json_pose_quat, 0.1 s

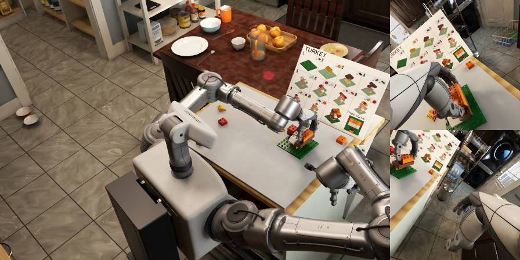R 503 -260 156, 0 0 -100, 100 0 0, 74, tips 11 6 134, 25 96 135, 7 96 135, -11 43 71. L 687 54 104, 1 -2 -100, -100 -7 -1, 58, tips 12 -12 134, 25 -86 135, 7 -86 135, -11 -47 60. Base. Camera -313 -732 1291, 38 64 -67, 80 -59 -11
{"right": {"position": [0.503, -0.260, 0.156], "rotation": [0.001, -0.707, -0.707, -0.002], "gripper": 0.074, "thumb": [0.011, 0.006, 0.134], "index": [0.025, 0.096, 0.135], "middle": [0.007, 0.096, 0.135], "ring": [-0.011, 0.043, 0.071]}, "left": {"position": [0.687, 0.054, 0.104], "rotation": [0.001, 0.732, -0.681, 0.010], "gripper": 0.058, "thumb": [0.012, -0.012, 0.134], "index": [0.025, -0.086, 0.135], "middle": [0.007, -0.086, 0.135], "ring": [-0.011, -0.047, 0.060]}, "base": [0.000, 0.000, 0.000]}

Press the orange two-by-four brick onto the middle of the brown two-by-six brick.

{"right": {"rotation": [0.001, -0.706, -0.708, -0.002], "gripper": 0.075, "thumb": [0.012, 0.005, 0.134], "index": [0.026, 0.096, 0.135], "ring": [-0.011, 0.044, 0.071]}, "left": {"position": [0.688, 0.055, 0.104], "rotation": [-0.001, 0.732, -0.681, 0.004], "gripper": 0.043, "thumb": [0.014, -0.039, 0.130], "index": [0.024, -0.073, 0.134], "middle": [0.007, -0.073, 0.132], "ring": [-0.011, -0.046, 0.060]}}
